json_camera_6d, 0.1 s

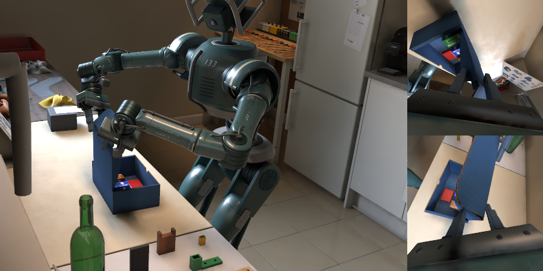R -353 -22 1666, 19 95 -25, -54 -11 -84, 45. L -277 42 1522, -36 48 80, -89 -43 -15, 40. Base. Camera 1602, 6 -92 -38
{"right": {"position": [-0.353, -0.022, 1.666], "rotation": [0.822, -0.292, -0.489, -0.537, -0.109, -0.837], "gripper": 0.045}, "left": {"position": [-0.277, 0.042, 1.522], "rotation": [-0.272, 0.769, -0.579, -0.893, -0.426, -0.146], "gripper": 0.040}, "base": [0.000, 0.000, 0.000]}

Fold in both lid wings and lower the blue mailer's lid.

{"right": {"position": [-0.327, -0.016, 1.682], "rotation": [0.846, -0.266, -0.462, -0.512, -0.162, -0.844], "gripper": 0.038}, "left": {"position": [-0.251, 0.050, 1.535], "rotation": [-0.298, 0.737, -0.606, -0.865, -0.477, -0.155], "gripper": 0.038}, "base": [0.000, 0.000, 0.000]}
